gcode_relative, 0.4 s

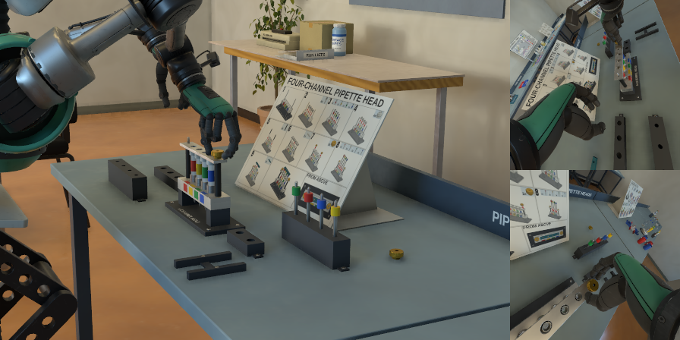R 468 -82 166, 0 1 -100, 44 -90 -1, 33, tips 15 23 124, 23 71 125, 6 72 125, -10 41 60, -22 40 54. L 490 220 217, 0 -1 -100, -49 87 -1, 33, tips 15 -23 125, 23 -71 125, 6 -71 126, -10 -40 66, -21 -39 60. Base. Camera -206 -1621 548, 43 87 -24, 90 -44 0

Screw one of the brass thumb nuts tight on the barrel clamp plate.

T1 G91 G1 X-0.5 Y1.3 Z-0.3 A0.0 B-0.2 C47.8 S34.4
T1 M100 (middle) 0.0 -0.9 0.4
T1 M100 (ring) 0.1 -1.1 4.4
T1 M100 (little) 0.7 -2.1 2.5
T2 G91 G1 X0.0 Y0.0 Z0.0 A0.0 B0.0 C0.0 S33.7
